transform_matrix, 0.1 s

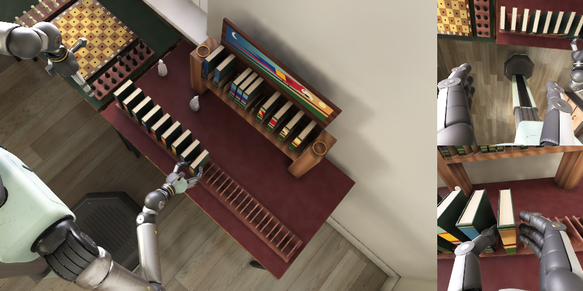R 545 -235 122, 91 -1 -42, -1 -100 0, 31, tips 0 -25 145, 23 24 147, 0 24 147, -23 24 147. L 435 190 507, 0 0 -100, 0 -100 0, 126, tips 0 76 145, 23 -74 147, 0 -74 147, -23 -74 147. Base. Camera 302 -487 1552, 26 16 -95, 67 -74 6
right matrix: 0.415 -0.007 0.910 0.545 -0.004 -1.000 -0.006 -0.235 0.910 -0.001 -0.415 0.122; gripper: 0.031; thumb: 0.000 -0.025 0.145; index: 0.023 0.024 0.147; middle: 0.000 0.024 0.147; ring: -0.023 0.024 0.147
left matrix: 1.000 0.000 -0.002 0.435 0.000 -1.000 0.002 0.190 -0.002 -0.002 -1.000 0.507; gripper: 0.126; thumb: 0.000 0.076 0.145; index: 0.023 -0.074 0.147; middle: 0.000 -0.074 0.147; ring: -0.023 -0.074 0.147
base: 0.000 0.000 0.000

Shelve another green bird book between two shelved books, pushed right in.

right matrix: 0.417 -0.005 0.909 0.550 -0.003 -1.000 -0.005 -0.235 0.909 -0.001 -0.417 0.122; gripper: 0.032; middle: 0.000 0.023 0.147; ring: -0.023 0.023 0.147
left matrix: 1.000 0.000 -0.002 0.434 0.000 -1.000 0.002 0.190 -0.002 -0.002 -1.000 0.507
